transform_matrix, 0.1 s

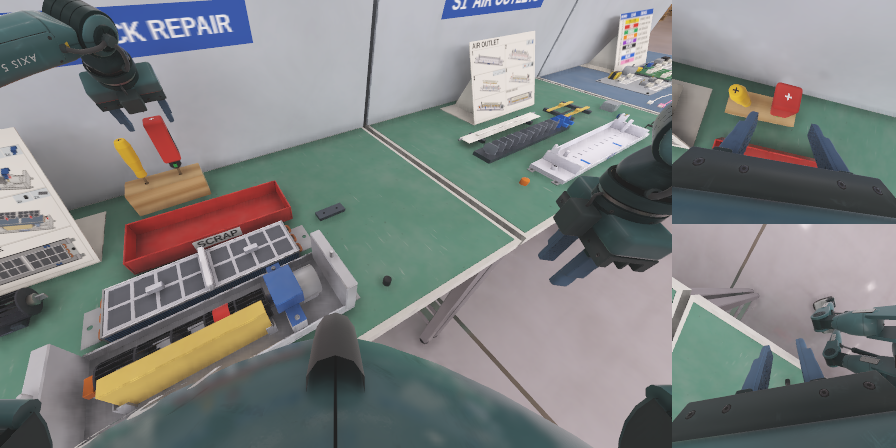R 315 -323 182, 0 0 -100, -99 17 0, 34. L 658 413 242, 45 24 -86, 51 -86 3, 70. Base. Head 0 47. Camera 109 0 493, 68 0 -73, 0 -100 0
right matrix: -0.172 -0.985 -0.004 0.315 -0.985 0.172 0.001 -0.323 0.000 0.004 -1.000 0.182; gripper: 0.034
left matrix: 0.734 0.509 0.450 0.658 0.450 -0.860 0.239 0.413 0.509 0.027 -0.860 0.242; gripper: 0.070
base: 0.000 0.000 0.000
head: -0.002 0.821

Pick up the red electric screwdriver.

left matrix: 0.736 0.505 0.451 0.660 0.447 -0.863 0.237 0.415 0.509 0.027 -0.860 0.239
base: 0.000 0.000 0.001
head: 0.001 0.820
